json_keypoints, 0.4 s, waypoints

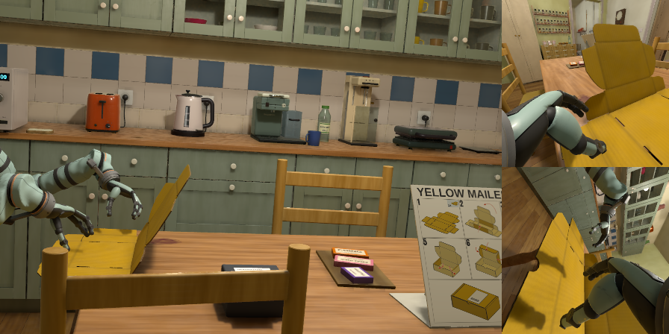R 486 -43 43, 52 -2 -85, 43 87 24, 73, tips 13 -3 105, 18 81 106, 4 83 106. L 568 179 62, -2 -68 -74, -100 5 -2, 55, tips 13 -5 104, 18 -73 106, 3 -73 105. Base. Camera 738 -1514 460, 11 98 -14, 99 -10 8
{"right": {"points": [423.3, -40.2, 146.1, 465.7, -83.0, 32.3, 505.4, -2.0, 54.6], "thumb": [13.2, -3.3, 105.0], "index": [18.5, 81.5, 106.2], "middle": [3.9, 83.0, 105.5]}, "left": {"points": [570.9, 260.1, 150.7, 530.5, 180.7, 61.8, 605.8, 176.9, 63.0], "thumb": [12.9, -5.4, 104.4], "index": [17.6, -73.4, 105.5], "middle": [3.3, -73.4, 105.3]}, "base": [0.0, 0.0, 0.000]}

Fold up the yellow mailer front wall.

{"right": {"points": [392.2, -52.8, 147.8, 429.7, -73.6, 27.7, 478.7, -12.4, 63.3], "thumb": [12.8, -1.3, 104.6], "index": [17.9, 80.6, 105.2], "middle": [3.9, 78.7, 105.2]}, "left": {"points": [570.6, 187.8, 147.4, 529.7, 117.9, 52.7, 595.4, 106.5, 56.4], "thumb": [12.9, -12.0, 104.4], "index": [17.6, -69.0, 105.5], "middle": [3.3, -70.1, 105.3]}}
